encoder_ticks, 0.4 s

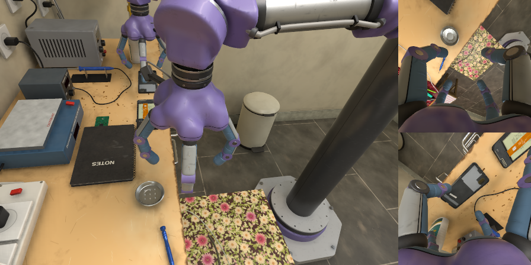R joints 30 35 64 71 -121 49, 606 -584 830, 0 0 -100, 93 -38 0, 90, tips 0 -55 178, 146 0 157, 0 55 179, -146 0 157. L joints 72 -23 11 25 -102 115, 735 -48 904, 0 0 -100, -50 -86 0, 109, tips 0 65 179, 64 0 179, 0 -64 179, -64 0 179. Camera 903 209 1264, -44 -58 -68, -84 54 8
2393,2441,2777,2861,668,2609,90,0,-55,178,146,0,157,0,55,179,-146,0,157,2864,1781,2178,2327,887,3352,109,0,65,179,64,0,179,0,-64,179,-64,0,179

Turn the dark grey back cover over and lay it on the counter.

2388,2437,2769,2847,688,2595,91,0,-55,179,145,0,158,0,55,179,-145,0,158,2866,1781,2175,2327,889,3351,110,0,64,179,65,0,179,0,-65,179,-65,0,179
